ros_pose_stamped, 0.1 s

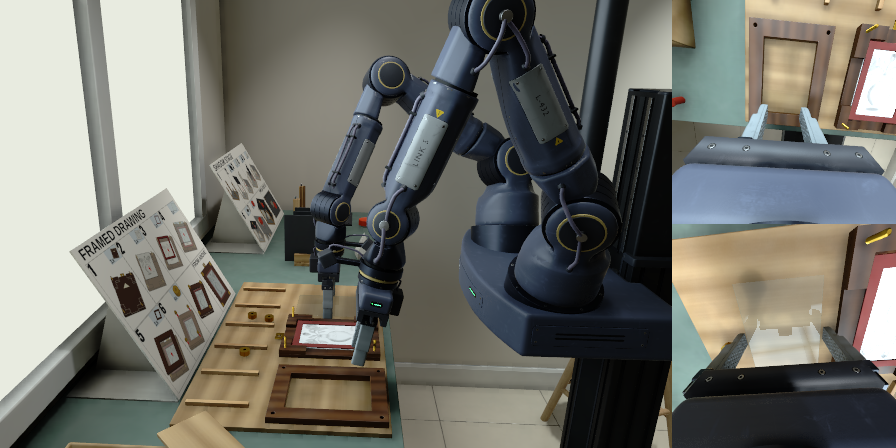R 464 -91 21, 0 0 -100, 1 100 0, 110. L 401 250 102, 20 3 -98, 0 -100 -3, 46. Base. Camera 422 1007 549, 3 -95 -30, -100 -3 2
right_pose: {position: {x: 0.4640, y: -0.0911, z: 0.0210}, orientation: {x: -0.006, y: -1.000, z: 0.000, w: 0.000}}
right_gripper: {position: 0.1099}
left_pose: {position: {x: 0.4012, y: 0.2499, z: 0.1025}, orientation: {x: -0.995, y: 0.001, z: -0.102, w: 0.015}}
left_gripper: {position: 0.0458}
base: {forward: 0.0000, left: 0.0000, turn_left: 0.000}

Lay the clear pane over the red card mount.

right_pose: {position: {x: 0.4640, y: -0.0914, z: 0.0204}, orientation: {x: -0.006, y: -1.000, z: 0.000, w: 0.001}}
right_gripper: {position: 0.1020}
left_pose: {position: {x: 0.4013, y: 0.2497, z: 0.1026}, orientation: {x: -0.995, y: 0.001, z: -0.102, w: 0.014}}
base: {forward: 0.0000, left: -0.0001, turn_left: -0.001}
